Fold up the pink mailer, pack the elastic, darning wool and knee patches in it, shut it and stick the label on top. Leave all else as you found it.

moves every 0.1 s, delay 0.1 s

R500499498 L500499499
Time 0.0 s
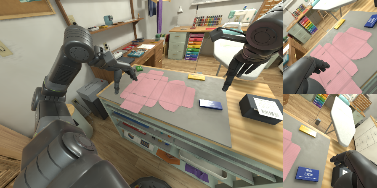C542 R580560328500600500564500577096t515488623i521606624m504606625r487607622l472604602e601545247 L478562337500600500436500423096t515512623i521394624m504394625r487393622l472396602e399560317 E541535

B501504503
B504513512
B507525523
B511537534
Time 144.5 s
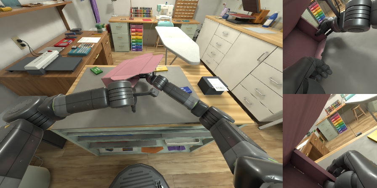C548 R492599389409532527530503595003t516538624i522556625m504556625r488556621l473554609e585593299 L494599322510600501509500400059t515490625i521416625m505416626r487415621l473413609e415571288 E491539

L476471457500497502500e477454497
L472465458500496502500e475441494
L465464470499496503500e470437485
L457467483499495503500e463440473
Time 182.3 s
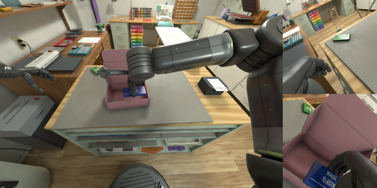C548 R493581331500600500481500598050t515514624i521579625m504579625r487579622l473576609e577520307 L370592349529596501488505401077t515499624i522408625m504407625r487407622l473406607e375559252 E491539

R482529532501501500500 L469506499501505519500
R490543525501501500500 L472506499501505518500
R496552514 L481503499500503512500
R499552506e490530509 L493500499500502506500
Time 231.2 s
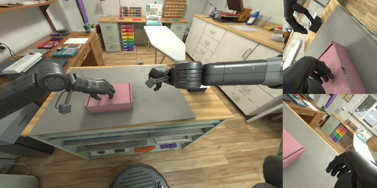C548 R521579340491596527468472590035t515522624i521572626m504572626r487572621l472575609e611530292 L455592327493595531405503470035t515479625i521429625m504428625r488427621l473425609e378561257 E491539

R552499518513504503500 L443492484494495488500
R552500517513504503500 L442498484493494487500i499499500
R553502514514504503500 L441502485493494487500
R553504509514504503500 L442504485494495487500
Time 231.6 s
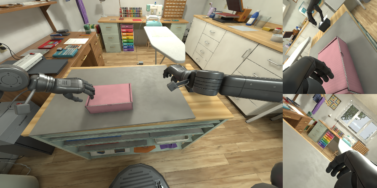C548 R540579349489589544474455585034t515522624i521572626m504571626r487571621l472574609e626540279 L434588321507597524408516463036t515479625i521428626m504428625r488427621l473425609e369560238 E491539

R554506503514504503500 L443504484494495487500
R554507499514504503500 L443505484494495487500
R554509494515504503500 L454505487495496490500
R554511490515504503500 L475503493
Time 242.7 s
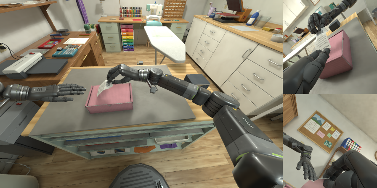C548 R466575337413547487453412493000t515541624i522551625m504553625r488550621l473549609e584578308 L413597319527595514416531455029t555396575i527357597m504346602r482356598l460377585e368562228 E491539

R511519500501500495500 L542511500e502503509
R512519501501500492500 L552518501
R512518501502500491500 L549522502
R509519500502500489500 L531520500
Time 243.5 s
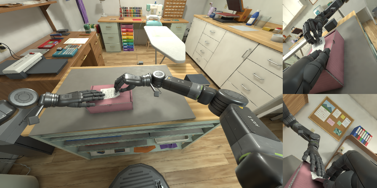C548 R473590338424564489436423491000t515540624i522551625m504553625r488551621l473549609e589574307 L433608320528595515417532455031t555396575i527356596m504345600r482354596l460377585e370567233 E491539

Rt500500499i500501500m500501500r500500499l500501500
Rt500499500i500502500m500502500r500501500l500502500 Lm500503504
Rt500499500i500503500m500503500r500502500l500503500 Lm500504505r500503503
Rt500498500i500503500m500503500r500502500l500503500 Li499502503r500503504
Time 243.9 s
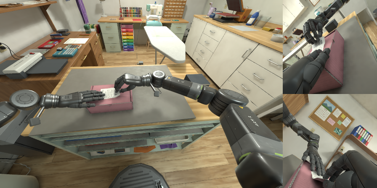C548 R473590338424564489436424491000t515539624i522552626m504554625r488551621l473550609e589574307 L433609320529594516417533455032t555396575i527355595m504344598r482353595l460377585e370568233 E491539

Rr500502500 Lm500506506
Li499503503
Rt500498500i500502500m500501500r500502500l500501500 Li500501502m501506506r501504505
Rt500495500i500505500m500503500r500506500l500506500
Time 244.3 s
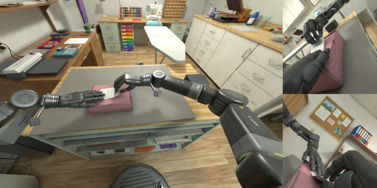C548 R473590338424564489436424491003t515537624i522555626m504556625r488553621l473553609e589574307 L433609320529594516417534455031t555396575i527356596m504345599r482354596l460377585e370568233 E491539

R501498499t500495500l500507500 Li500503503
Rt499495500i499503500l499508500 Li500501501
Rt500495500i499503500m500503500r500504501l500506500 Lm500506507
R503498500t500494500i499503500m500503500r500504501l500505500 Li499503503
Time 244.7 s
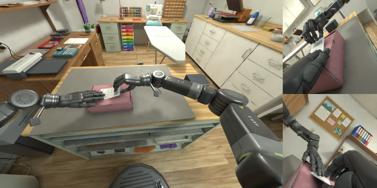C548 R472590338424564489436423491012t515532624i521559626m504559625r488559621l472561609e589573307 L433609321529594516417534455031t555396575i527356596m505345599r483354596l460377585e370568233 E491539

Lr500504505
hold
Lm500506508r500504504
Rt500501500 Li499503504m500507508
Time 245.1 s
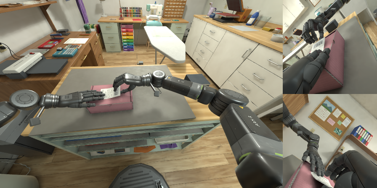C548 R473590338424564489436423491019t515528624i521562626m504562625r488563622l473565609e589573307 L434609321529594516417534455030t555396575i527356596m504345600r482354597l460377585e370568233 E491539

R503498499500501500500t500503500 Lm500507508r500503503
R515496499500504498500t500504500 Li500503503m500505506r500505505
R527494498500508496500 Lm500507507
R528493495501512495500 Lm500508508
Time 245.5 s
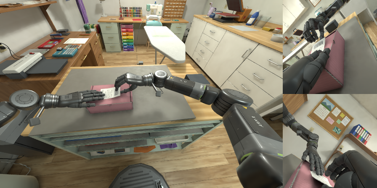C548 R476589338425566491435425493017t515530624i521562626m504562625r488563622l473565609e591573307 L434609321530594517417534455030t555396575i527357597m504345601r482355597l460377585e370568233 E491539

R521496493500513495500
R510501495500509497500 Li500503503
R503507498 Li500503503r500504505
R500510499 L501502497
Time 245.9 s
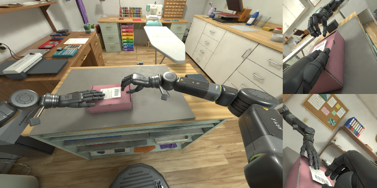C548 R483589337428570502430428502016t515531624i521562626m504562625r488563622l473565609e602567302 L433609321530594517417534455029t555396575i526358598m504346601r482356598l460377585e369568233 E491539

R500509500 L505499496m501507508
R500505499 L516498498i500503504r501504504
L527500500
Rt500497501 L535502502i500501501m502505505
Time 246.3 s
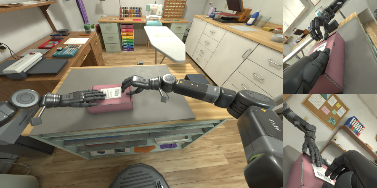C548 R483592337428570502430428502013t515534623i521562626m504562625r488563622l473565609e602569302 L437607321529594516417533455027t555396575i526360600m504349605r482358600l460377585e370567234 E491539

L536502503i500498499m502505505r501500500e507502523
Rt500496502 L536503503m502505505r501500500e508501524
L533502506i500497497m502504504r501500500
Rt500495502 L520502516m501503503r501499499
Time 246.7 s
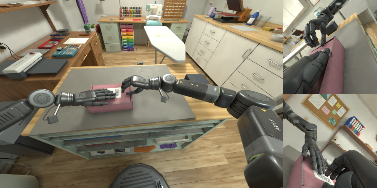C548 R483591337428570502430428502013t515534624i521562626m504562625r488563622l473565609e602569301 L450607322529594516417533455028t555396575i526358599m505349605r483358600l460377585e372569241 E491539

Rt500494501 L505502525i500498497
Rt500493501 L487502520i500499499m499503502r500499499
L474502507m497503503r499499499
R500501499t500492502 L466502497
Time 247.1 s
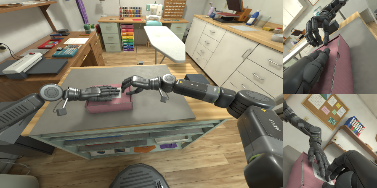C548 R483592337428569502431428502012t515535624i521562626m504562625r488563622l473565609e602569301 L451608329529595515416533456030t555396575i527356597m508347602r484356598l460377585e375571248 E491539

Rt500491502 L465501495m496504505
L465501495m497504505r499501501
Rt500491501 L465501495r499501501e493493486
Rt500490501 L465501495m498505505
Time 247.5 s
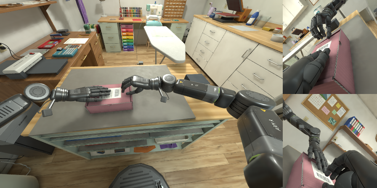C548 R483591337428569502431428502013t515534624i521562626m504562625r488563622l473565609e602569301 L438608328528595515416532456030t555396575i527356597m504346601r483355597l460377585e373570242 E491539

R501499499 L467499495r499501501
R503489499t500489502 L475489496
R508479500t500486502i500503500m500503500r500503500l500503500 L482478496
R523473502t500485500i500509500m500509500r500509500l500509500 L476471490
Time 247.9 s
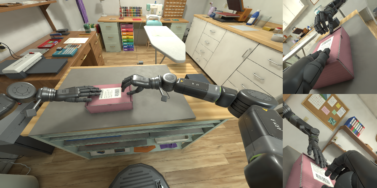C548 R484589337428570502430428502021t515526625i521562626m504562625r488563622l473565609e603568301 L427605326528595515416532455028t555396575i527356597m503350605r482356598l460377585e371567237 E491539

R537473504t500490499i500514500m500514500r500510500l500512500 L465473482m501498498r501500500
R546477505t500495499i500513500m500513500r500511500l500512500 L457476477m501496496
R549480505i500508500r500508500 L455479476
R550483506t500501500m500503500 L454481476
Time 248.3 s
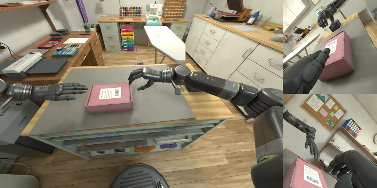C548 R498579339428570503430428502046t515515624i521576626m504576625r488575622l473578610e611562296 L413595319527595515416531455029t555396575i527356597m504348603r482356598l460377585e368563229 E491539

R547486506 L454483476
R531492504 L453484475
R513496501 L457487475
L471492483
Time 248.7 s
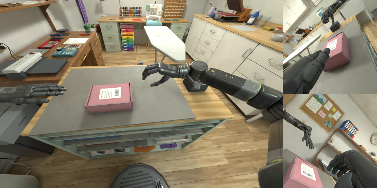C548 R512575341428569503431428502047t515516625i521578626m504578625r488578622l473580609e619559289 L397590311527595515416531455030t555396575i527356597m504347602r483356598l460377585e366558220 E491539

hold
L499499499
hold
hold
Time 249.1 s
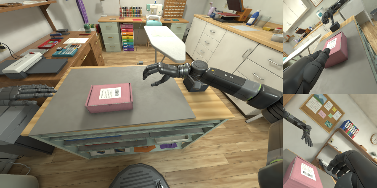C548 R513575341428570502430428502047t515516625i521578626m504578625r488578622l473580609e619559289 L389588307528595515416531455030t555396575i527356597m504347602r483356598l460377585e366557217 E491539

hold
hold
hold
hold
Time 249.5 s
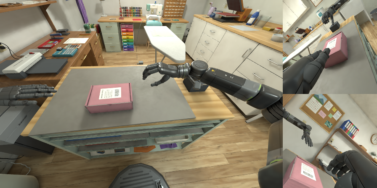C548 R513575341428570502430428502047t515516625i521578626m504578625r488578622l473580609e619559289 L389588307527595514416531455030t555396575i527356597m504347602r483356598l460377585e366557217 E491539

hold
hold
hold
hold
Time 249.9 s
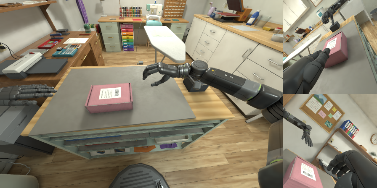C548 R513575341428570502430428502047t515516625i521578626m504578625r488578622l473580609e619559289 L389588307527595514416531455030t555396575i527356597m504347602r483356598l460377585e366557217 E491539

done
